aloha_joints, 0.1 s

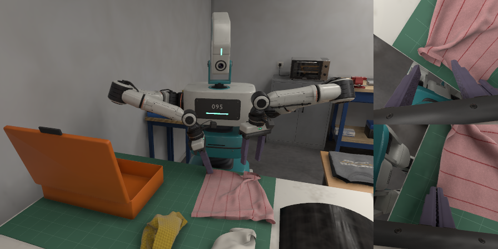R joints 114 31 -112 137 -84 49 5, 264 -15 27, -4 34 -94, 99 11 0, 2. L joints 126 50 -106 138 -63 78 121, 269 156 98, -5 -7 -100, 62 -79 2, 65. Torso joints 403. Base. Camera 1317 96 629, -92 -19 -34, -19 98 -1
[2.191, 0.875, -1.847, 2.413, -1.098, 1.369, 2.110, 0.51, 1.989, 0.534, -1.958, 2.385, -1.466, 0.855, 0.094, 0.01, 0.403, 0.000, 0.000, 0.000]

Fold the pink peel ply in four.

[2.200, 0.873, -1.859, 2.426, -1.100, 1.346, 2.249, 0.47, 1.988, 0.535, -1.958, 2.385, -1.465, 0.854, 0.092, 0.00, 0.403, 0.000, 0.000, 0.000]
